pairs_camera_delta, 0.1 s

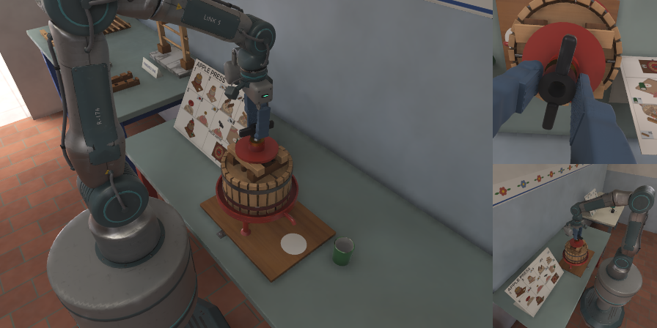R 20 -101 977, 2 75 66, -42 -59 69, 35. Base. Camera 904, -2 -75 -66

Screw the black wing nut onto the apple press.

position x=+5 y=-2 z=+0 rotation rx=+0.4 ry=+14.9 rz=+13.3 grip=-10 | base forward=+0 left=+0 turn_left=+0.0
